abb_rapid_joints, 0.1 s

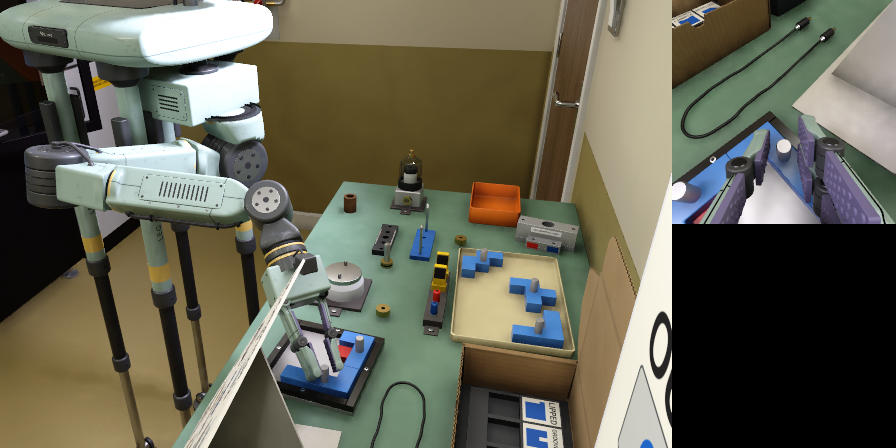R joints 105 101 -87 131 -124 62 70, 667 -318 57, 64 -38 -66, -51 -86 0, 24. Torso joints 601. Base. Camera 1022 -822 596, -49 74 -46, 84 54 -1
MoveAbsJ [104.7,101.5,-86.5,130.8,-124.2,62.2,70.2], vmax, fine, tool0;
g_MoveTo 23.9;
Set_torso [601.4];
Set_base [0.0,0.0,0.0];

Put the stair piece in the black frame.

MoveAbsJ [104.8,102.5,-84.7,130.7,-122.0,62.7,69.6], vmax, fine, tool0;
Set_base [0.0,-0.1,0.0];
